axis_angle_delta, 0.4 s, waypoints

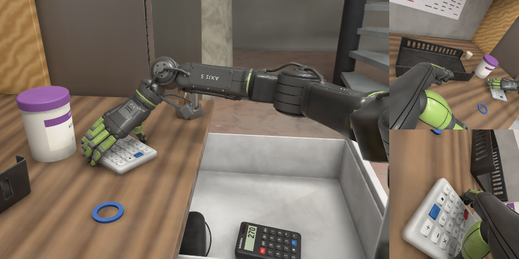R 584 -486 819, 36 -18 -91, 50 87 3, 96, tips 15 -28 114, 21 121 114, 4 122 115, -13 122 111, -29 119 90. L 510 45 1076, -18 -84 -51, -98 19 2, 96, tips 15 12 123, 21 -106 124, 4 -106 125, -13 -107 122, -28 -104 102. Camera 225 238 1260, 21 -87 -44, -97 -22 -2

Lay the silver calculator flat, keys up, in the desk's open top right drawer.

right position: 0.0 0.1 0.3; thumb: 0.0 0.7 0.5; index: 0.0 -1.1 0.8; middle: 0.0 -1.2 0.8; ring: 0.0 -1.0 0.8; little: 0.1 -0.9 0.8
left position: 0.0 0.0 0.0; rotation: -0.94 -0.31 -0.17 0.1
